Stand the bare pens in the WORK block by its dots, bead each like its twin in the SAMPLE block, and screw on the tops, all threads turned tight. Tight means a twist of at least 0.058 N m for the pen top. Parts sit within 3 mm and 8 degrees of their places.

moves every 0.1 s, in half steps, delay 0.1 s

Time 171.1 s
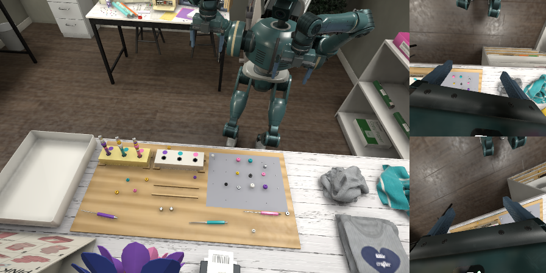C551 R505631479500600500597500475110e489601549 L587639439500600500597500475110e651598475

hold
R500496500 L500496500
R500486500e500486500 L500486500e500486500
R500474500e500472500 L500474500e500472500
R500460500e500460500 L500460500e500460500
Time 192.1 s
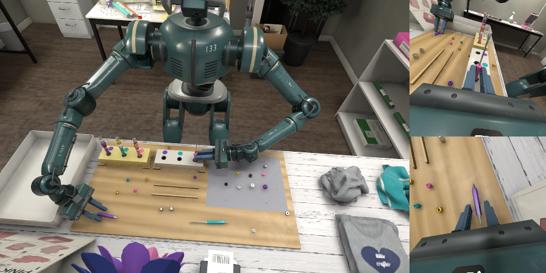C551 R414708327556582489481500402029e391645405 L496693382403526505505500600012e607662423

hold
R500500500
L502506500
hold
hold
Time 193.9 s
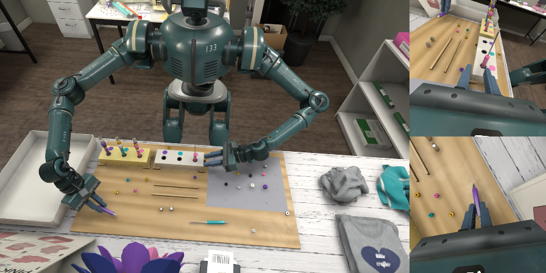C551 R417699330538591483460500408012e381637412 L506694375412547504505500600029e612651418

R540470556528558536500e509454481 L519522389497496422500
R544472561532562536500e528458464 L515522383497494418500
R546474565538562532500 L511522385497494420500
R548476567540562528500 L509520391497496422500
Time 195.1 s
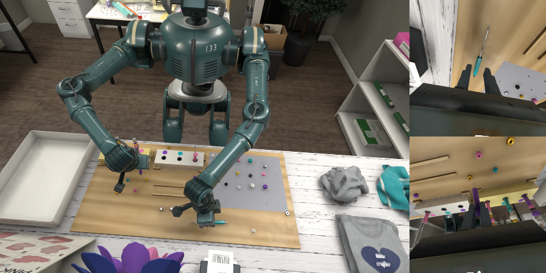C551 R446684368504586551400501507012e396628397 L513701321525597500497500600029e543632380

R570492564547560487500
R557500553539552484500e473532524
R542506537529540484500e475530524 L498502500
R523506519515524491500e483520517
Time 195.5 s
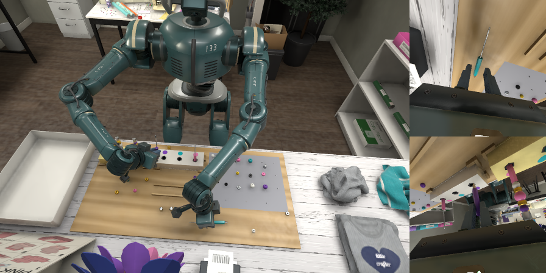C551 R460682381536564568411500546012e393635400 L513702321526597501497500600029e542632380

R508504507e492506506
R502502500e498502502
hold
hold
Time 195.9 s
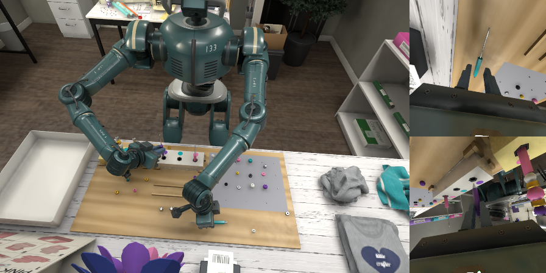C551 R463683383545557568417500555012e391638403 L513702321526597501497500600029e542633380

hold
hold
R500512500 L500516502
R498524500 L502532502
R498528500 L502536502
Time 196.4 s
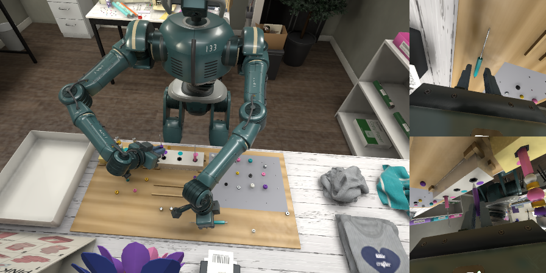C551 R463684383545558568417500555012e391638403 L513703321526597501497500600029e542633380

R500526500 L500528500
R500524500 L500516500
R500524500
R500526500 L500500500
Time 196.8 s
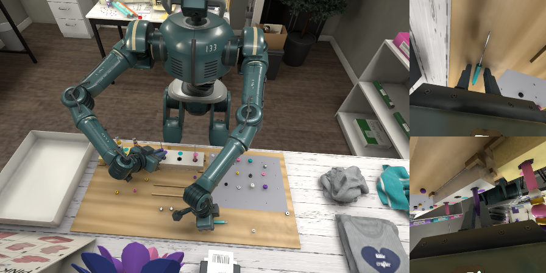C551 R463690383545557568416500555012e392642403 L513709321526597501497500600029e540637381

R500526502
R500518500
hold
R500502500
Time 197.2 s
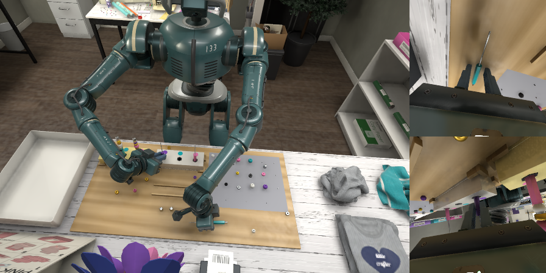C551 R463694384545557568416500555012e393643403 L513709322526597501497500600029e540637381

hold
hold
hold
hold
R500500500500500500517 L500500500500498498480
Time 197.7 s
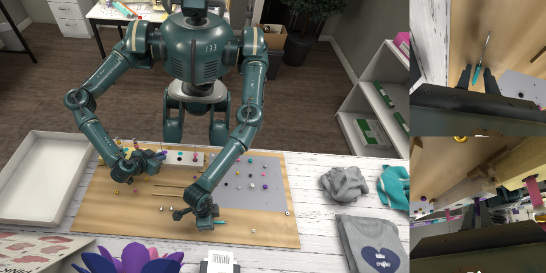C551 R463695384545558568417500555012e393643403 L513709321526597501497500600029e540637381

hold
L500500500500500500500
L500500500
hold
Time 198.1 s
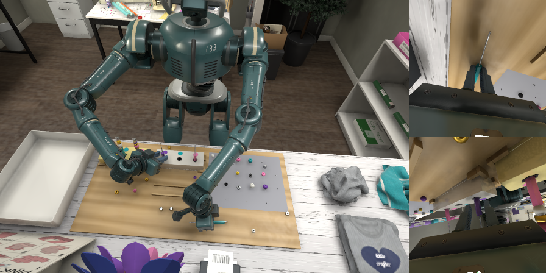C551 R463695384545558568417500555029e393643403 L513709321526597501497500600012e539637381

hold
R494494492 L498490502500502504496
R485482477498500502500 L494472504501506510500
R476480461488500507500 L487458517501514520500
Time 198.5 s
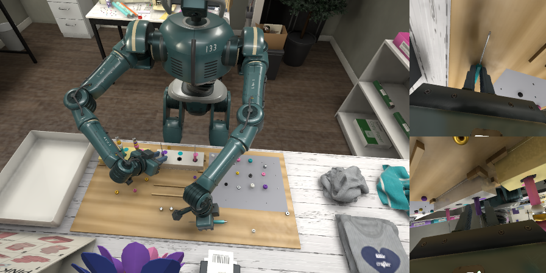C551 R461693381545558568417500555029e393642402 L512707322523597500499500600012e543635380

R469492454473500518500 L472454538502526534500
R461504448462500526500 L461454555505534546500
R452516437450500533500 L452450569511540555500
R443526427442500538500 L447448581516544561500
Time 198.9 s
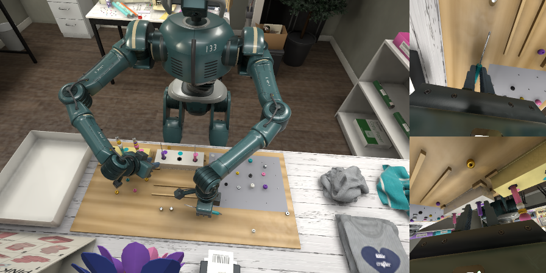C551 R455693372535577554417500555029e392637402 L506698330498600500518500598012e559631380

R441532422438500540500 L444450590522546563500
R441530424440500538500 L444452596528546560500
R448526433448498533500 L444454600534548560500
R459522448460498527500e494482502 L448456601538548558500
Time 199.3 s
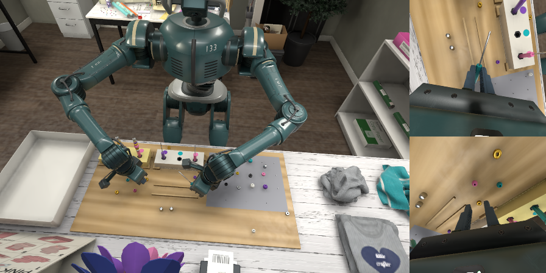C551 R442699356511598516417500555029e388630403 L495688349460589523549500587012e574636384

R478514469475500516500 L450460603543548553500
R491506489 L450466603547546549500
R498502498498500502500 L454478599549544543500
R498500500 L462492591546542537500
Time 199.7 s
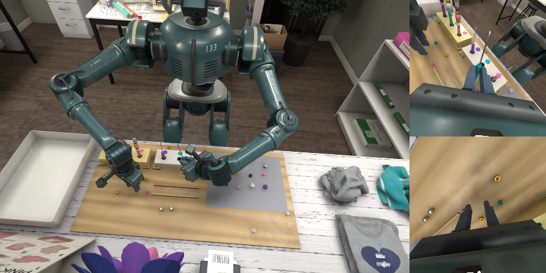C551 R438701351501600500416500555029e388628403 L483680373447551568578499562012e568649386

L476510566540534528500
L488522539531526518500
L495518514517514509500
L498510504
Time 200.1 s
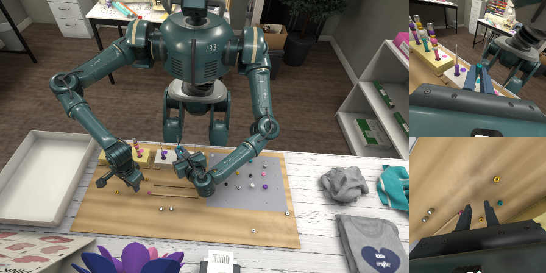C551 R438701351500600500416500555029e388628403 L479683383456526586589500545012e556657388

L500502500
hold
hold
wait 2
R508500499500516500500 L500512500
